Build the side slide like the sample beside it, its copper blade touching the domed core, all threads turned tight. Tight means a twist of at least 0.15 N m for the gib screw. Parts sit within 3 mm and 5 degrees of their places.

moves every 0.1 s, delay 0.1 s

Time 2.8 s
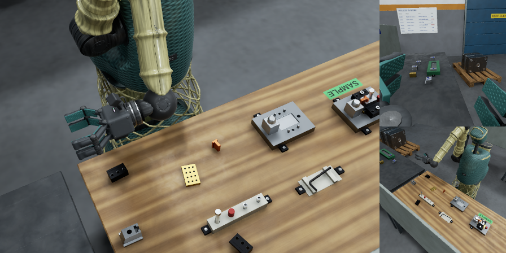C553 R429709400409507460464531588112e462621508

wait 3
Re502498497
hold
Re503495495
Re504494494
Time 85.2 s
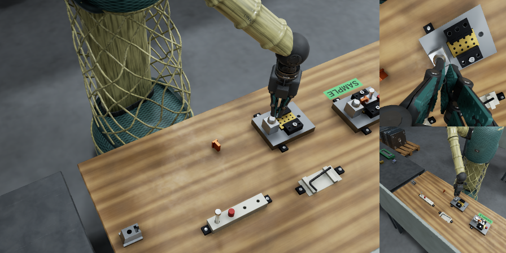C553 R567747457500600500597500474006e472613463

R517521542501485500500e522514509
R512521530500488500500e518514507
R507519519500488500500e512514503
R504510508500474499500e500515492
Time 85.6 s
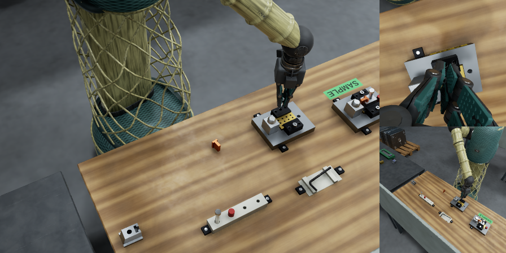C553 R573755472499600501600501493006e482618468

R501503502500457499500e491518483
R499500499500448500500
R499500499500447500500e488519482
R500499500500447499500
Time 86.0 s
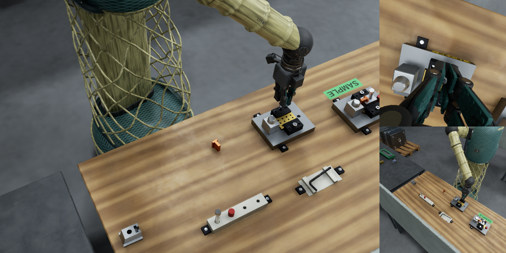C553 R574757474500600501583500556006e480625463

R500500500500447499500e489517485
R500500500499447500500e491517487
R500500500499447500500
R501499500500447499500e491515489
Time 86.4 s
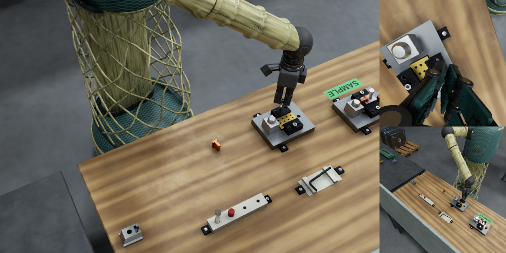C553 R574757474500600501518499598006e475632456

R500500501500446500500e491517489
R500500500499446500500
R500500500499447499500e494514492
R500500501500448499500
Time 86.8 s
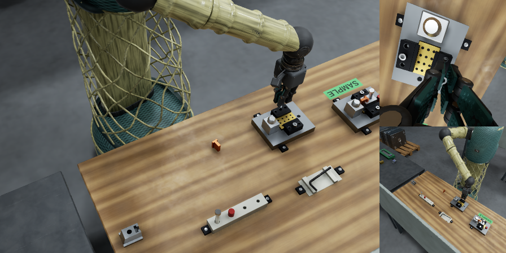C553 R574757474500600500441500581006e472639452

R500500501500449500500e494514493
R500499500499449500500
R500500499499449500500e494512494
R500500501500449500500
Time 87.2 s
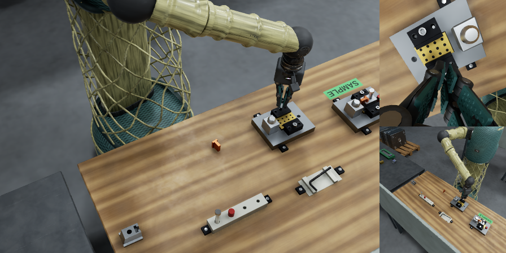C553 R574757474500600500401500516006e469644449

R500501501500450500500e495512495
R501499500500464499500
R500500500500485500500
R499499500500497500500
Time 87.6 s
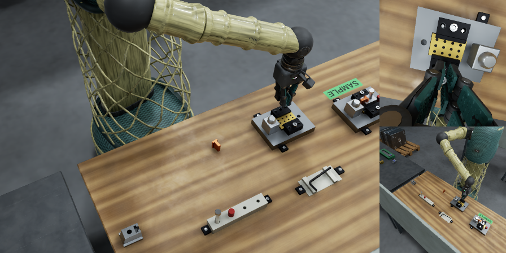C553 R574757474500600501410501457006e467649447

hold
R500500500
R500503500
R500506500499500500500
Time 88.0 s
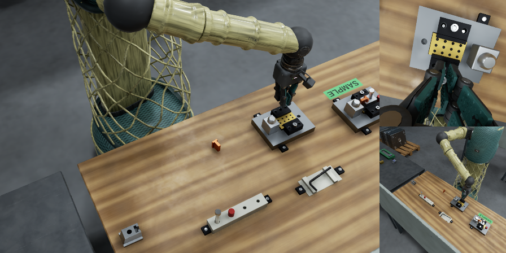C553 R574757474500600501410501457006e467649447

R500507500
R500507500
R500506500
R500504500
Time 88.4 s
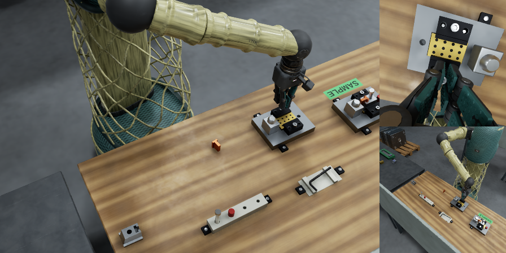C553 R574760474500600500410500457006e468650448

hold
R500500501
hold
hold
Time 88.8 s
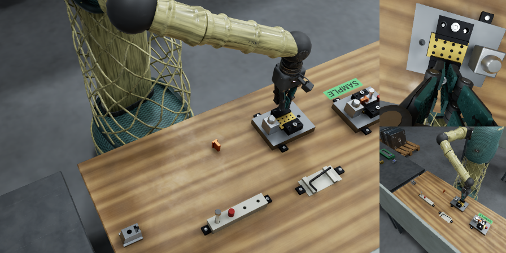C553 R574761474500600500410500457006e468650448

R500504500
R500508500
R500510500e500508499
R500509501500503500500e503504501
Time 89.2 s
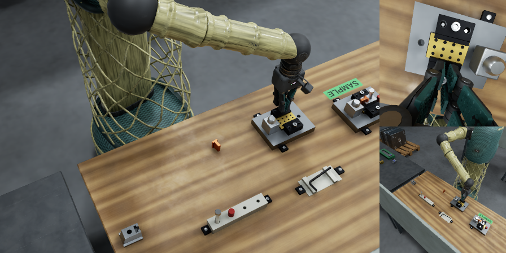C553 R574763474500600500410500457006e469651448

R500506501500522500500e506492505
R500502501500542500500e506487506
R500501501500550500500
R499502501500552500500e507490506
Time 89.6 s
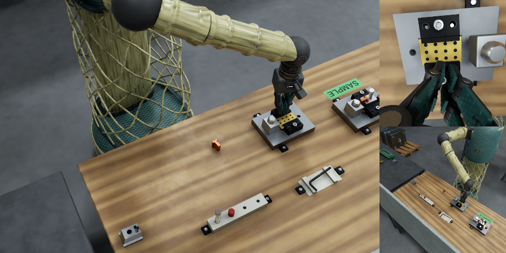C553 R574766474500600500400500497006e471650449

R499501501501553500500
R499500501501553500500e506489506
R499500501500553500500e505489506
R499500501500553500500
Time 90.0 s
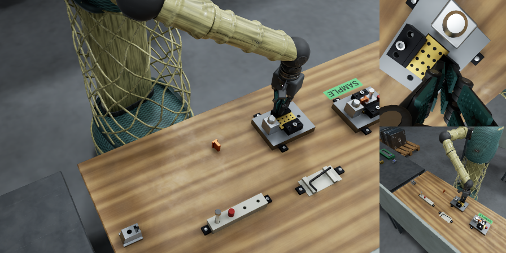C553 R574766473500600500421500562006e474645452

R499499501501553500500e507487508
R499499502501553500500
R499499502501553500500e508485510
R499499502501553500500e508486510
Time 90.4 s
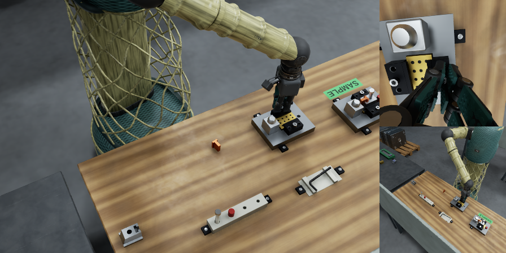C553 R574766473500600500490500599006e477639456

R499499502500553500500
R499499502500553500500e510485513
R499499502501553500500
R498499502501553500500
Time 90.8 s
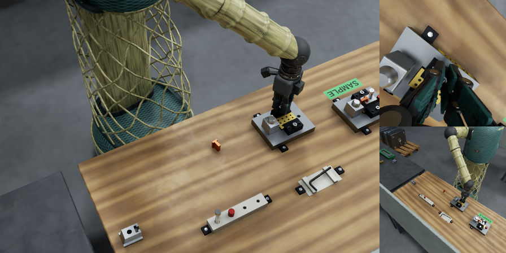C553 R574766473500600499572500570006e481632461

R498499502501553500500e512482518
R498499502500553500500e512484518
R498499502500553500500
R498499502501553500500
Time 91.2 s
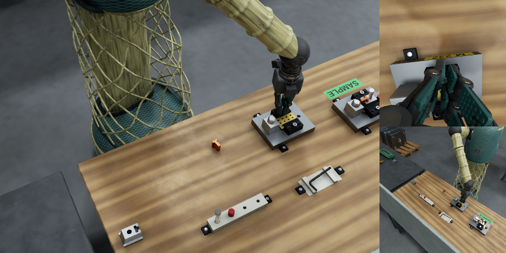C553 R574766473500600499600500498006e486625468

R498499502501553500500e515485523
R498499502501553500500
R498499503501552500500
R498499503501550501500
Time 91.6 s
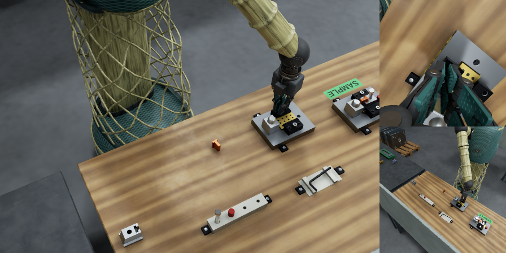C553 R574766473501600500575499434006e493619478

R498499502500535501500
R498499502500515501500
hold
R498499502
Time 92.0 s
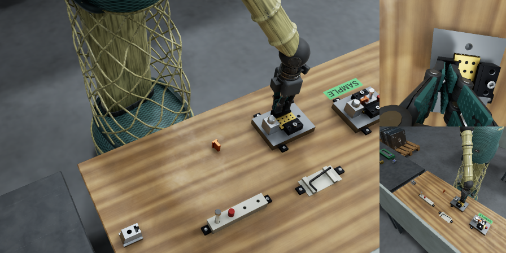C553 R574766473500600500532500405006e498615487

R498499502500499500516
R498499502500496500500
R498499502501491501500
R500499501500477501500
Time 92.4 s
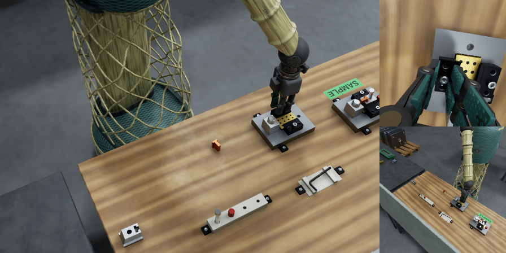C553 R574766474501600500536499407022e498615488

R500500500500460501500e488510478
R500500500500450500500
R500500499500448500500e483513473
R500500500500448500500
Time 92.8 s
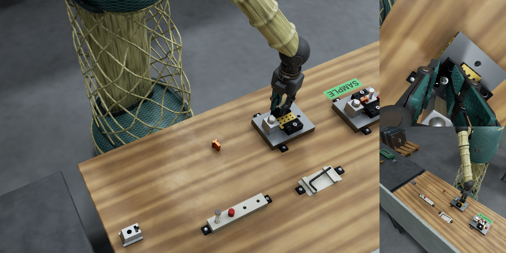C553 R573766474500600500583500444022e493618480

R500499500500448500500e484515475
R500499501500448500500
R500500500499448500500e485516479
R500500500499448500500
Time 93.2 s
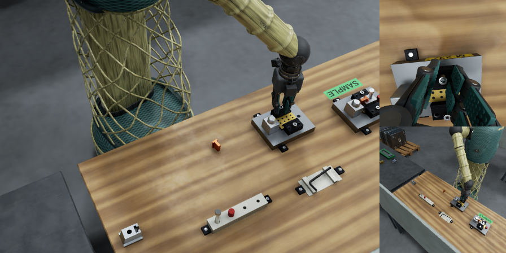C553 R574766474500600500600500509022e487624469

R500500500500448500500e486517481
R500500501500448500500
R500500500500448500500e489516485
R500500500499448500500e489518485
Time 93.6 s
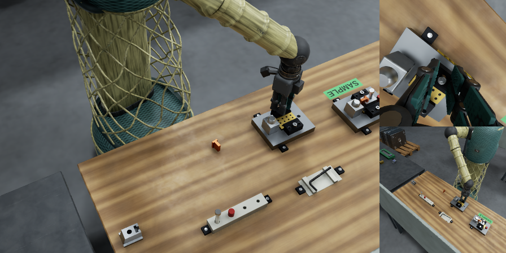C553 R574766474500600500556500583022e481631461

R500500500499448500500
R500500501500448500500e491515489
R500499500500448500500e491515489
R500500500499448500500e492515490
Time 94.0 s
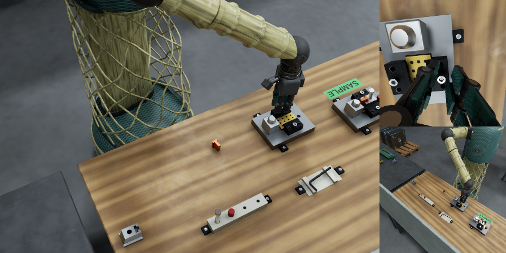C553 R574766474500600500481500598022e477638456

R500500500499448500500
R500500501499448500500e494513493
R500500500499448500500
R500500500500447501500e493513493
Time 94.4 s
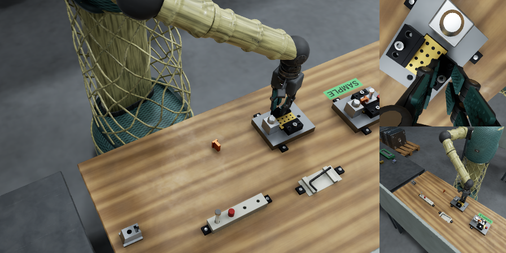C553 R574766474501600500417501556022e473644452

R500500500500447501500
R500500500500448500500e494512494
R500499500499448500500
R500500501499448500500e494510495
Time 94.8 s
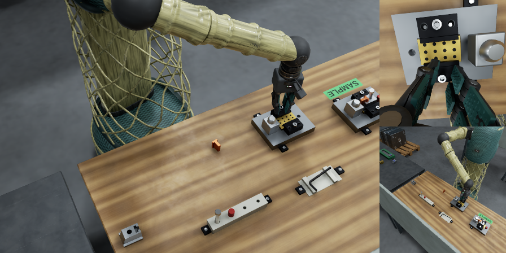C553 R574766474500600500402500480022e471649449

R500500501500448500500
R500500500500448500500e496510496
R500500500499448500500
R500500501499447500500e497509497
